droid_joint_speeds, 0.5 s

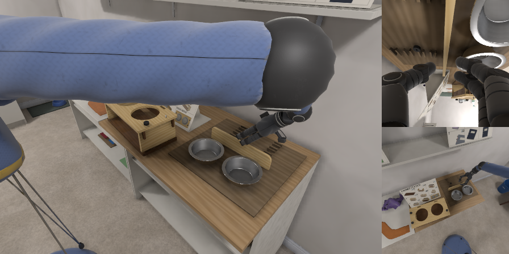R joints 95 63 -122 73 -42 47 -56, 814 -551 130, 12 66 -74, -98 19 0, 36, tips 0 -30 177, 15 28 178, -15 29 178. Torso joints 784. Base. Camera 56 -794 685, 68 48 -56, 58 -82 0

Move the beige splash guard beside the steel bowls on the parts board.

[-0.10, -0.03, 0.04, -0.02, 0.08, -0.03, 0.02, 0.77, 0.000, 0.000, 0.000, 0.000, 0.000, 0.000, 0.000, 0.000, 0.000, 0.000, 0.000, 0.000, 0.000]
